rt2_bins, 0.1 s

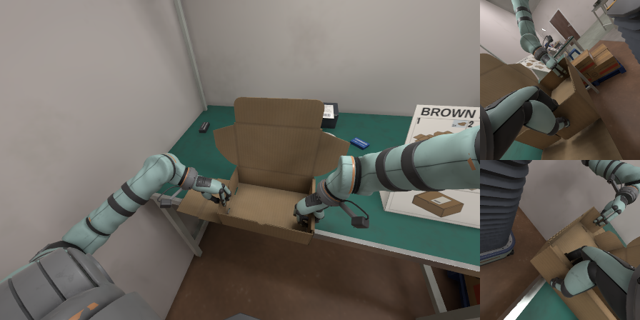R 454 66 815, 9 -20 -98, -34 91 -22, 4, tips 12 33 103, 22 49 104, 3 49 101. L 375 310 836, 12 -21 -97, -50 83 -24, 0, tips 12 -33 104, 18 -41 105, 4 -44 104. Base. Head 34 35. Camera 167 51 1312, 56 45 -69, 54 -83 -11

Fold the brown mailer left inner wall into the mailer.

0 128 128 128 128 128 128 255 128 128 128 129 131 130 128 128 128 128 128 128 128 128 128 255 128 128 128 128 128 128 128 128 128 128 128 128 128 128
